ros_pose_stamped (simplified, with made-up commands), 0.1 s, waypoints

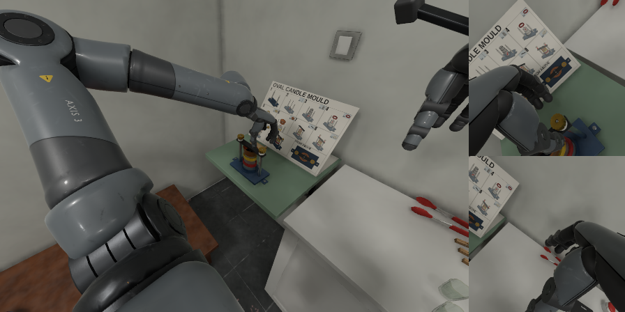R 502 68 393, 0 0 -100, 100 0 0, 96, tips 17 -13 122, 29 106 124, 6 107 125, -18 107 121. L 507 401 190, 0 0 -100, -98 18 0, 49, tips 17 -14 124, 27 -80 125, 6 -80 125, -13 -40 66. Camera 105 67 542, 49 60 -63, 77 -64 0
right_pose: {position: {x: 0.5016, y: 0.0684, z: 0.3933}, orientation: {x: -0.707, y: -0.707, z: 0.001, w: 0.000}}
right_gripper: {position: 0.0960}
right_thumb: {thumb_x: 0.0168, thumb_y: -0.0127, thumb_z: 0.1219}
right_index: {index_x: 0.0291, index_y: 0.1059, index_z: 0.1235}
right_middle: {middle_x: 0.0056, middle_y: 0.1070, middle_z: 0.1246}
right_ring: {ring_x: -0.0180, ring_y: 0.1068, ring_z: 0.1211}
left_pose: {position: {x: 0.5071, y: 0.4011, z: 0.1901}, orientation: {x: -0.641, y: 0.768, z: -0.001, w: 0.001}}
left_gripper: {position: 0.0490}
left_thumb: {thumb_x: 0.0171, thumb_y: -0.0143, thumb_z: 0.1235}
left_index: {index_x: 0.0266, index_y: -0.0799, index_z: 0.1247}
left_middle: {middle_x: 0.0056, middle_y: -0.0798, middle_z: 0.1247}
left_ring: {ring_x: -0.0131, ring_y: -0.0402, ring_z: 0.0663}

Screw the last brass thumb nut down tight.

right_pose: {position: {x: 0.5010, y: 0.0673, z: 0.3937}, orientation: {x: -0.705, y: -0.709, z: 0.000, w: 0.000}}
left_pose: {position: {x: 0.4611, y: 0.4014, z: 0.2240}, orientation: {x: -0.640, y: 0.768, z: -0.003, w: 0.000}}
left_gripper: {position: 0.0697}
left_thumb: {thumb_x: 0.0170, thumb_y: -0.0044, thumb_z: 0.1235}
left_index: {index_x: 0.0272, index_y: -0.0889, index_z: 0.1248}
left_middle: {middle_x: 0.0056, middle_y: -0.0895, middle_z: 0.1247}
left_ring: {ring_x: -0.0133, ring_y: -0.0402, ring_z: 0.0660}
